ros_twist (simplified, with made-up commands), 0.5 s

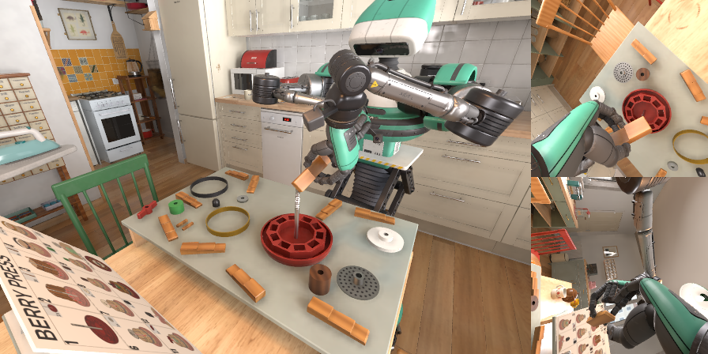R 463 82 390, 88 -13 -45, 39 74 55, 40, tips 15 20 124, 24 74 125, 6 74 125, -10 40 66, -22 39 60. L 550 79 354, -13 -74 -66, 24 -67 70, 23, tips 16 -27 124, 23 -66 125, 6 -66 125, -10 -43 56, -22 -42 51. Base. Camera 978 359 595, -62 -64 -45, -70 71 -3

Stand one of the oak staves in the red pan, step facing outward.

right_twist: {linear: {x: 0.021, y: -0.001, z: -0.013}, angular: {x: 0.00, y: 0.00, z: 0.00}}
right_gripper: {position: 0.030}
right_thumb: {thumb_x: 0.000, thumb_y: 0.010, thumb_z: 0.000}
right_index: {index_x: 0.000, index_y: -0.010, index_z: 0.000}
right_middle: {middle_x: 0.000, middle_y: -0.009, middle_z: -0.001}
right_ring: {ring_x: 0.000, ring_y: 0.000, ring_z: 0.000}
right_little: {little_x: 0.000, little_y: 0.000, little_z: 0.000}
left_twist: {linear: {x: 0.000, y: 0.000, z: 0.000}, angular: {x: 0.00, y: 0.00, z: 0.00}}
left_gripper: {position: 0.008}
left_thumb: {thumb_x: 0.001, thumb_y: -0.011, thumb_z: -0.004}
left_index: {index_x: -0.001, index_y: 0.004, index_z: -0.001}
left_middle: {middle_x: 0.001, middle_y: 0.004, middle_z: -0.001}
left_ring: {ring_x: 0.000, ring_y: 0.000, ring_z: 0.000}
left_little: {little_x: 0.000, little_y: 0.000, little_z: 0.000}
cmd_vel: {linear: {x: 0.000, y: 0.000}, angular: {z: 0.000}}
